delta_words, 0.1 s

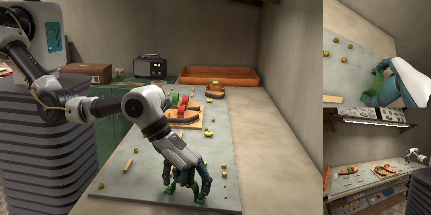R 51 388 545, 0 100 0, 89 0 -46, 77, tips 15 1 125, 24 93 125, 6 93 125, -10 40 65, -21 39 60. Base. Camera 429, 0 33 94, 100 1 0

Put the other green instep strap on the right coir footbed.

R right 0 close 8t500504500i500495500m500495500r500500500l500500500 B500500500
